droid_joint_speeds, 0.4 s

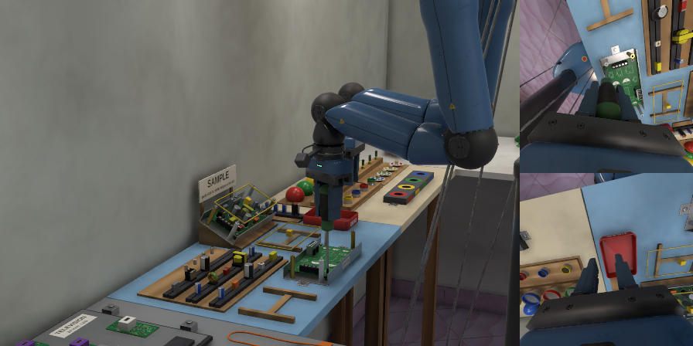R joints 2 -2 100 0 -98 -8, 422 -230 125, 0 0 -100, -10 100 0, 32. L joints -10 -22 123 0 -102 -103, 295 177 158, -1 0 -100, 92 -39 0, 31. Torso joints 840. Base. Camera -392 1637 650, 49 -84 -24, -86 -50 -1

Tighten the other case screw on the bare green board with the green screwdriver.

[0.00, 0.00, 0.00, 0.00, 0.00, 0.00, 0.66, -0.02, -0.01, 0.04, -0.01, -0.01, 0.08, 1.00, 0.000, 0.000, 0.000, 0.000]
